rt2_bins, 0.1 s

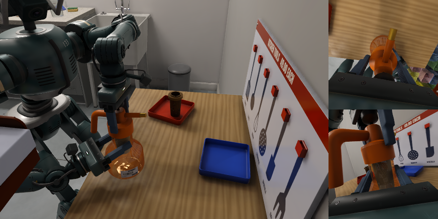R 486 -101 125, 45 86 23, 89 -46 0, 62. L 486 -101 196, 1 0 -100, 27 -96 1, 74. Base. Camera 880 -526 604, -42 72 -55, 87 49 -1

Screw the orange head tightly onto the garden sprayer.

0 128 128 128 128 128 128 173 128 128 128 128 128 88 106 128 128 128
